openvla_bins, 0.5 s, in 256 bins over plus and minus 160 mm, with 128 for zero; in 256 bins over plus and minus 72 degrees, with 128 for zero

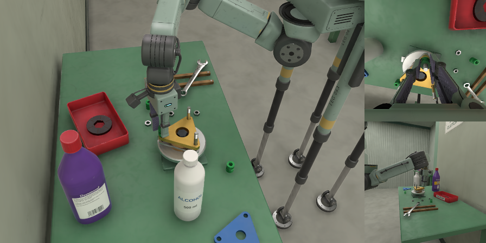R -53 15 942, -1 68 73, -43 -67 61, 20. Base. Camera 816, 2 -68 -73

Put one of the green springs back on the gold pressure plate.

127 130 130 128 128 128 71 128 128 128
